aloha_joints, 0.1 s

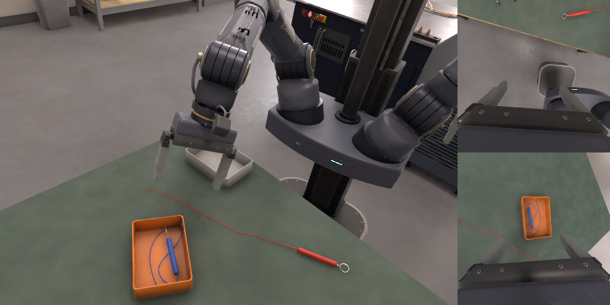R joints -13 51 11 50 -38 66 -26, 690 -92 177, 39 -1 -92, 73 -61 31, 110. L joints -6 -9 -8 99 -21 90 -2, 321 332 266, 0 0 -100, 0 -100 0, 110. Torso joints 410. Camera 1031 216 630, -64 -42 -64, -60 79 8
[-0.112, -0.158, -0.147, 1.724, -0.373, 1.562, -0.032, 1.00, -0.228, 0.896, 0.192, 0.876, -0.656, 1.158, -0.459, 1.00, 0.410]

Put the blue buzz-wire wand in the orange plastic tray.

done
